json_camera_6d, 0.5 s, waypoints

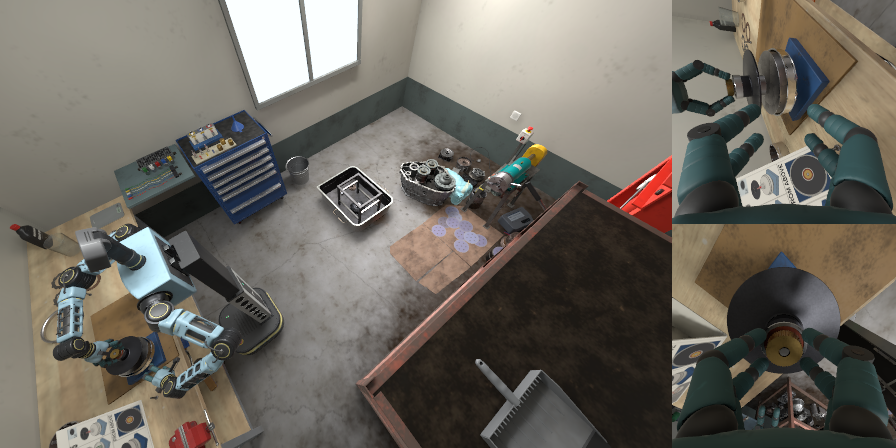R -1040 609 1170, 5 53 85, 16 -84 52, 36, tips 19 -26 131, 19 26 131, -19 26 131, -19 -26 131. L -837 686 1160, -80 3 59, 50 57 65, 48, tips 19 32 131, 19 -32 131, -19 -32 131, -19 32 131. Base. Camera 2365, -5 -54 -84
{"right": {"position": [-1.040, 0.609, 1.170], "rotation": [-0.986, -0.111, 0.125, 0.161, -0.840, 0.519], "gripper": 0.036, "thumb": [0.019, -0.026, 0.131], "index": [0.019, 0.026, 0.131], "middle": [-0.019, 0.026, 0.131], "ring": [-0.019, -0.026, 0.131]}, "left": {"position": [-0.837, 0.686, 1.160], "rotation": [0.319, -0.822, 0.472, 0.503, 0.569, 0.651], "gripper": 0.048, "thumb": [0.019, 0.032, 0.131], "index": [0.019, -0.032, 0.131], "middle": [-0.019, -0.032, 0.131], "ring": [-0.019, 0.032, 0.131]}, "base": [0.000, 0.000, 0.000]}

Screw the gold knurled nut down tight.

{"right": {"position": [-1.040, 0.609, 1.169], "rotation": [-0.971, 0.221, -0.094, -0.237, -0.814, 0.530], "gripper": 0.036, "thumb": [0.019, -0.026, 0.131], "index": [0.019, 0.026, 0.131], "middle": [-0.019, 0.027, 0.131], "ring": [-0.019, -0.026, 0.131]}, "left": {"position": [-0.837, 0.686, 1.160], "rotation": [0.319, -0.822, 0.472, 0.503, 0.569, 0.651], "gripper": 0.047, "thumb": [0.019, 0.033, 0.131], "index": [0.019, -0.031, 0.131], "middle": [-0.019, -0.032, 0.131], "ring": [-0.019, 0.033, 0.131]}, "base": [0.000, 0.000, 0.000]}
